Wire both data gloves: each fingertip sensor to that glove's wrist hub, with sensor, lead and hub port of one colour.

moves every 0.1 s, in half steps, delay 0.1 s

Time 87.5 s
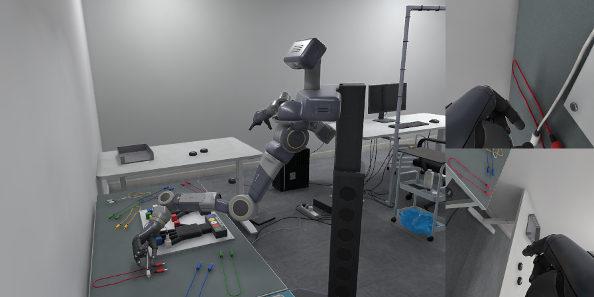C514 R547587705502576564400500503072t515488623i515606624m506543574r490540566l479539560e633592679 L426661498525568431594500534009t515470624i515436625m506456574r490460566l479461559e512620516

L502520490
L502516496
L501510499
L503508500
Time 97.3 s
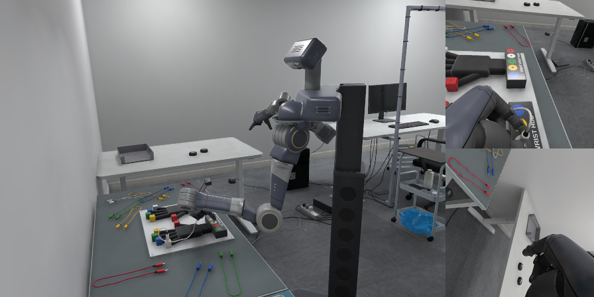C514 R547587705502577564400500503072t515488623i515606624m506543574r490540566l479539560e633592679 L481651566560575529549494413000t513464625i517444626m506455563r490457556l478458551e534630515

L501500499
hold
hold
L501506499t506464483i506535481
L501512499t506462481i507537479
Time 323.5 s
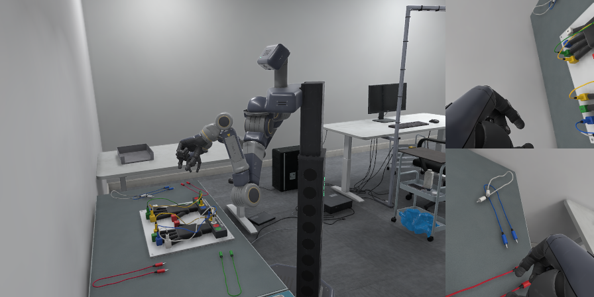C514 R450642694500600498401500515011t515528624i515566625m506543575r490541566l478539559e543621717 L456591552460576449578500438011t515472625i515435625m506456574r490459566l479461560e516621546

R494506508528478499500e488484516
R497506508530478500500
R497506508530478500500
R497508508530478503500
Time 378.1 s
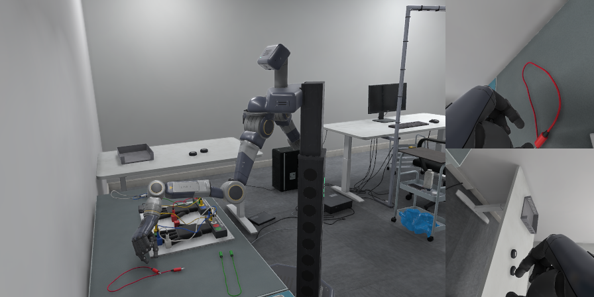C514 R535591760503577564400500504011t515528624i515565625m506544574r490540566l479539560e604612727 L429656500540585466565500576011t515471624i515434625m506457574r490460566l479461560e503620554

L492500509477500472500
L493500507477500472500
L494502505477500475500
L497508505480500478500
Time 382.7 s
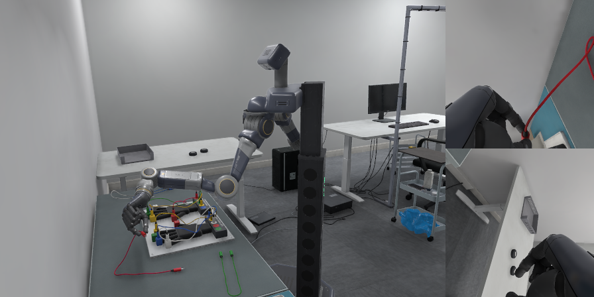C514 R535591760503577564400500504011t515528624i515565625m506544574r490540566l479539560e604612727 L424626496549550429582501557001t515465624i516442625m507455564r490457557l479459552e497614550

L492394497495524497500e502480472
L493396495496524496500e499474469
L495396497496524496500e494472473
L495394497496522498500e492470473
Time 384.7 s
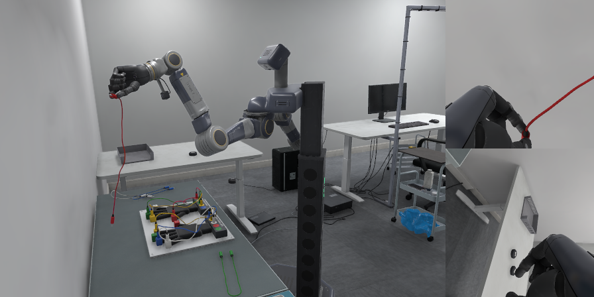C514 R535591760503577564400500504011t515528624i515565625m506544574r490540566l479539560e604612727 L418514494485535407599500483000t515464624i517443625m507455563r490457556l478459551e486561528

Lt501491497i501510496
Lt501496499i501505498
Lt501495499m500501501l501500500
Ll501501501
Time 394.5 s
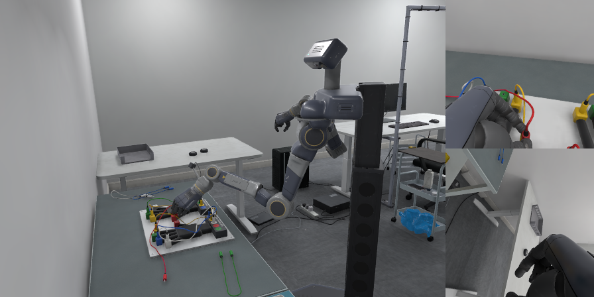C514 R578591711503577564400500504011t515528624i515565625m506544574r490540566l479539560e646612678 L442647571457583537565500576001t515465624i516443625m507455564r490457557l479459552e549630539

Lt500494498
hold
L502504496503498503500
L503508495503498506500
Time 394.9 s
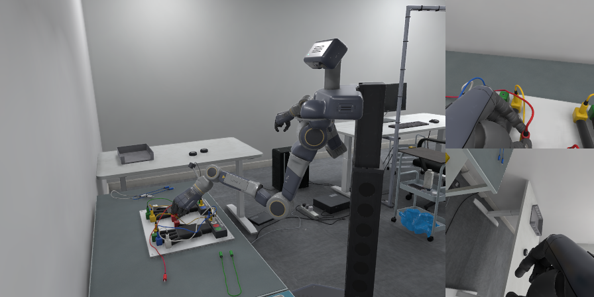C514 R578591711503577564400500504011t515528624i515565625m506544574r490540566l479539560e646612678 L442647571457583537565500576001t514465624i516443625m507455564r490457557l479459552e548630539

L504508496501500504500
L503502497503500503500
L502500496
hold
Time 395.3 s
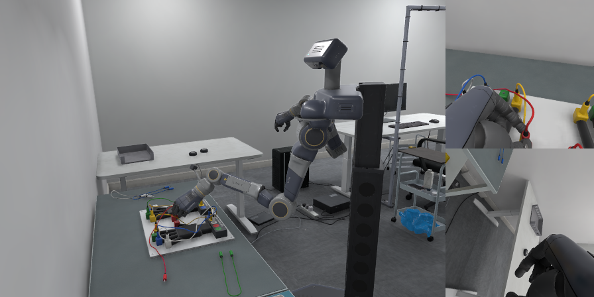C514 R578591711503577564400500504011t515528624i515565625m506544574r490540566l479539560e646612678 L442649571455581538565500576001t514465624i516443625m507455564r490457557l479459552e551630538

hold
L501506499t501492498i501508498
L501510499t501490497i501509497r500500499
L501512499501498499500i502510497m500500499l500500499
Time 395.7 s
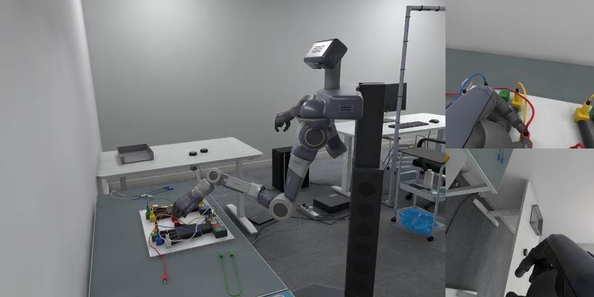C514 R578591711503577564400500504011t515528624i515565625m506544574r490540566l479539560e646612678 L442649571455581538564500576001t514465624i516443625m507455564r490457557l479459552e551631538

L502510496t502489497
L503512497
L503516497t501487496i501512496e500500492
L503514497t501485495i502515494l500499500
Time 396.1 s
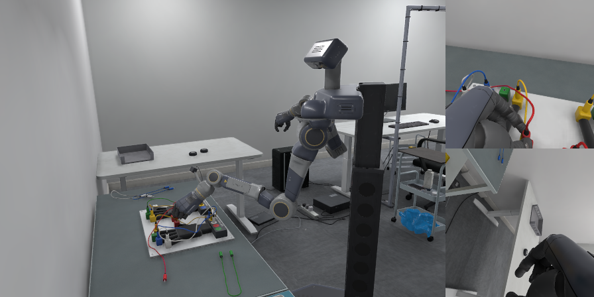C514 R578591711503577564400500504011t515528624i515565625m506544574r490540566l479539560e646612678 L442651571454580538564500577000t516464624i517443625m507455563r490458557l478459551e551631538

Lt501482494i502518493
L500502500t502480493i504520492r499499499
L500498500500500500500t502478491i504521490
L500496500t502477490i503523489
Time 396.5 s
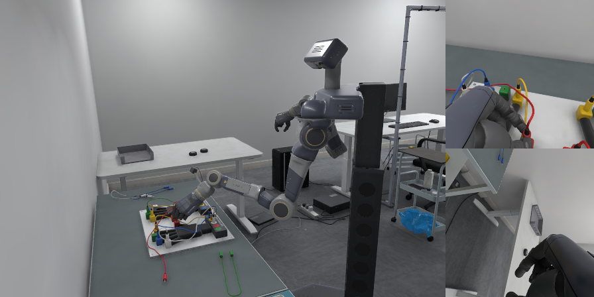C514 R578591711503577564400500504011t515528624i515565625m506544574r490540566l479539560e646612678 L442652571455581538564499577000t516463624i522444626m507455563r490457556l478458551e551631537

Lt502479492i497520491
Lt503482493i501519492
Lt503489497i502512496m500499499
Lt503490497i502511496
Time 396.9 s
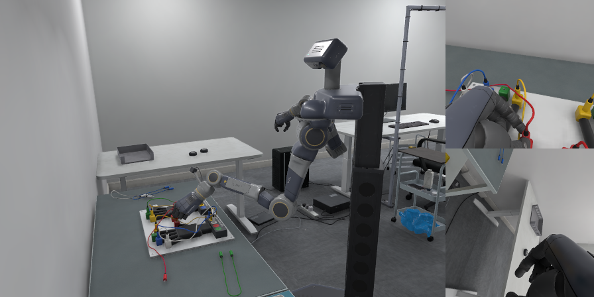C514 R578591711503577564400500504011t515528624i515565625m506544574r490540566l479539560e646612678 L442651571454580538564500577000t513463624i516443625m507455563r489457556l478458551e551631537

Lt502493498i501507497m500500502r500501502l501501501
Lt502500499i500500499m499502507r500501503l501502505
Lt501504500i499496500r501502508
L501496499499498499500t501505500i499495500m499501508r500501505
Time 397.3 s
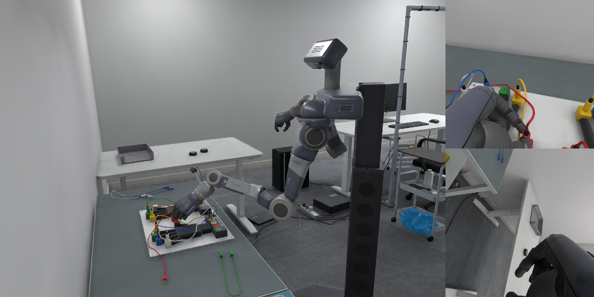C514 R578591711503577564400500504011t515528624i515565625m506544574r490540566l479539560e646612678 L442652571454580538564500577001t514465624i516442625m506456567r490458559l478459554e551631537

L499490501496500496500
L498486504493502493500m500500505r500500502l500500502
L498486504492502491500
L498488504493500493500i500501500r500500502
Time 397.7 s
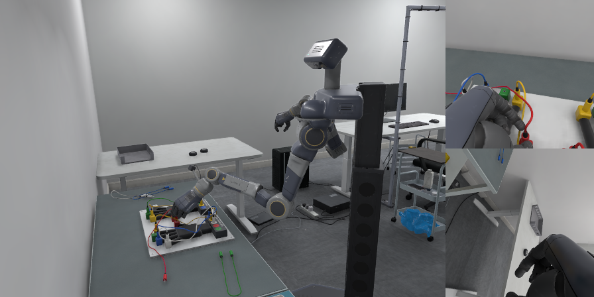C514 R578591711503577564400500504011t515528624i515565625m506544574r490540566l479539560e646612678 L442650571458584535564500577007t515469624i515437625m506457574r490459564l478460557e549630538

L499494501496500496500i500501500l500500501
L500500500r500501501
hold
L501500499r500501501l501501501
hold
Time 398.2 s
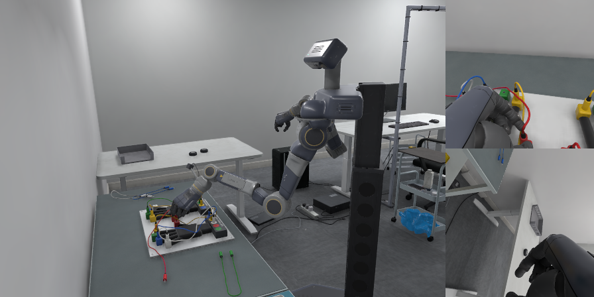C514 R578591711503577564400500504011t515528624i515565625m506544574r490540566l479539560e646612678 L442649572460586533564500577007t515469624i515438625m506457575r490460566l478461559e546628539

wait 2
L502498496t500497500i500504500
L500498494t500496500
Li500505500
Lt500496500i501505500
Lt500497500i501505500
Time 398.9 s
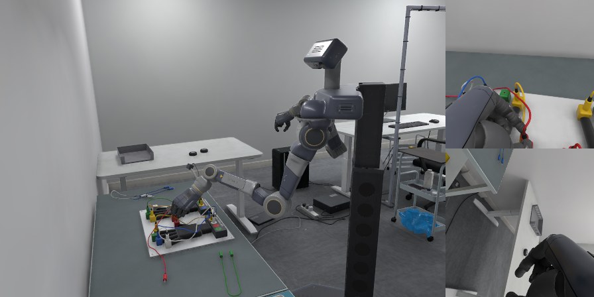C514 R578591711503577564400500504011t515528624i515565625m506544574r490540566l479539560e646612678 L441649571460586533564500577001t515466624i516442625m506457575r490460566l479461559e546628538

L501500499t500497500i501505500
L503504497t500497499i500504498m500500499
L504510499t501490497i501510496m500500497r500499498l500500499
L506516497500500497500t502483493i503516492r500500497l500500497
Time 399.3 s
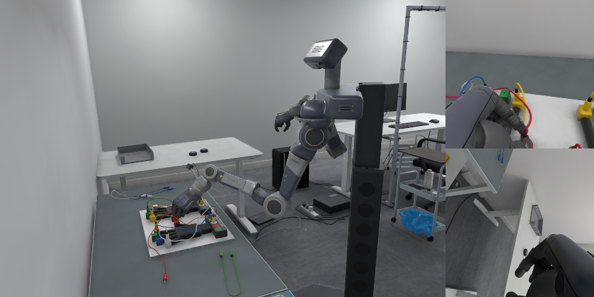C514 R578591711503577564400500504011t515528624i515565625m506544574r490540566l479539560e646612678 L441649571460586533564500577000t515464624i516446626m506457575r490460566l479461559e546628538

L506522497t502479491i504520491m500500497l501500497
L506526497499500496500m500500497r500500497
L507530496m500500497r500500497l501499498
Lm500500497l501499498
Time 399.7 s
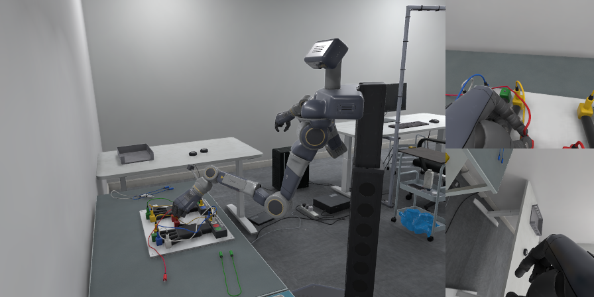C514 R578591711503577564400500504011t515528624i515565625m506544574r490540566l479539560e646612678 L442650571460585533564500577000t516463624i516447625m506457571r490460563l479461556e546629538

L506528497t501483494i503517493m500500497r500500497l500500498
Lt500487496i502513495m500500497l500500498
Lt499492498i501508497r500499498
Lt499494499i500506498m500499500r500498500l500499500
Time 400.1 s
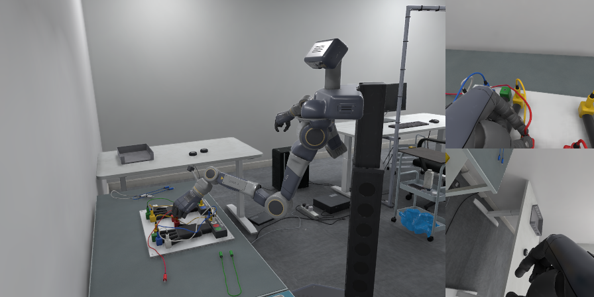C514 R578592711503577564400500504011t515528624i515565625m506544574r490540566l479539560e646612678 L442651571460586533564500577000t517463624i517447625m506457567r490460560l479460554e547629538

hold
Lm500500502r500500502l500500502
L506522497
L506520497m500500502
L504512499l500500501
L501504501499500499500m500500501r500500501
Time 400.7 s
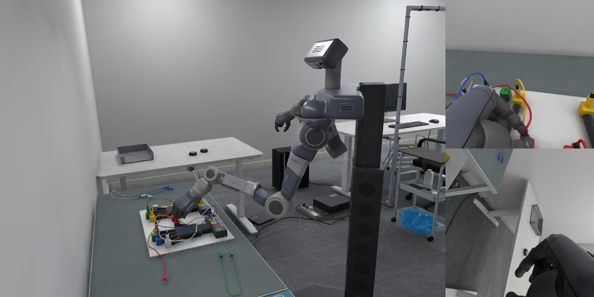C514 R578591711503577564400500504011t515528624i515565625m506544574r490540566l479539560e646612678 L442651571460586533564500577000t517463624i517446625m506456568r490459561l479460555e547629538

L501498501500500500500t499493498i501507498
L501494501
Lt500492497i501509497
Lt500490497i501511496m500500499r499500499
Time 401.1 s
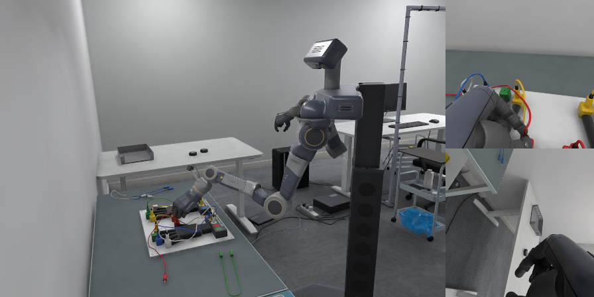C514 R578591711503577564400500504011t515528624i515565625m506544574r490540566l479539560e646612678 L442651571461586533564500577000t515463624i517445626m506456569r490459562l478460556e546629539

L501496499t501489497i502512496l501500499
Lt501488496i502513495m500500498r500499498
Lt501487496i502514495m500500498r500499498l500500498
Lt501490497i502511496m500500497r500499497l500499498
Lt501492497i502509497m500500499r500500499l500500499
Lt501499499i501501499m500500502r500500502l501500502
Lt500506500i499492500m500500505r500503504l501502503
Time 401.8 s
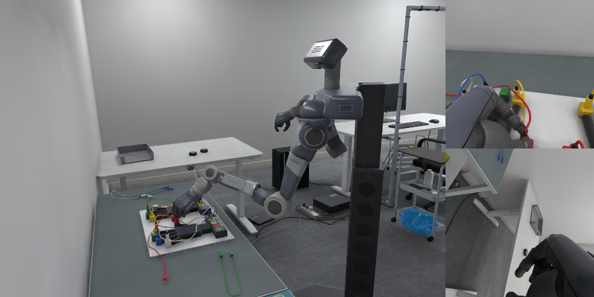C514 R578591711503577564400500504011t515528624i515565625m506544574r490540566l479539560e646612678 L442650571461586533564500577000t515463624i516446626m506456566r490458558l478459553e546629539

Lt500509500i498489499m500500504r500501506l500501502
Lt500509500i498489499l500500502
Lt500505500i499494500m500500502r500499503l500500502
Lt500501500m500500502r500500502
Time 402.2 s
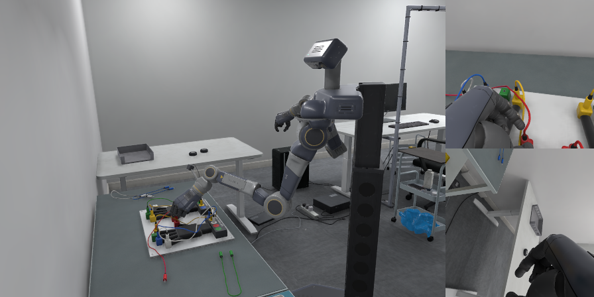C514 R578591711503577564400500504011t515528624i515565625m506544574r490540566l479539560e646612678 L442650571460586533564500577011t515472624i515435625m506456571r490460565l478460557e546629539

Lm500500502l500500502
L504494496i500501500m500500502
L509482492m500500502
L515466484l501500501
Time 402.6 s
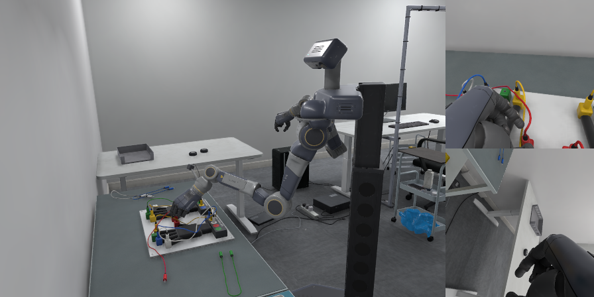C514 R578591711503577564400500504011t515528624i515565625m506544574r490540566l479539560e646612678 L442649571461586533564500577012t515472624i515434625m506456573r490460566l478461559e546629539

L521452473497502497500
L519448461491506490500
L510452448484512482500
L503460441480514478500
